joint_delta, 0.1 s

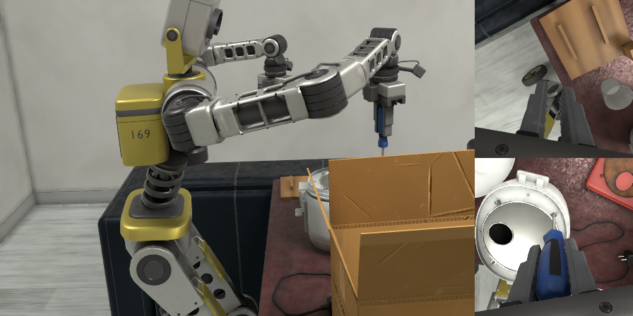R joints 104 22 -89 77 -77 98 -142, 499 -86 323, 0 3 -100, 32 -95 -3, 24. L joints 96 96 -87 127 96 -99 74, 290 390 243, -1 0 -100, 69 -73 0, 15. Torso joints 395. Base. Camera 128 -1618 817, 1 94 -33, 100 -4 -7

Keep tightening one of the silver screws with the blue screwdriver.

R494501498502498495495476 L500499500499500500500500
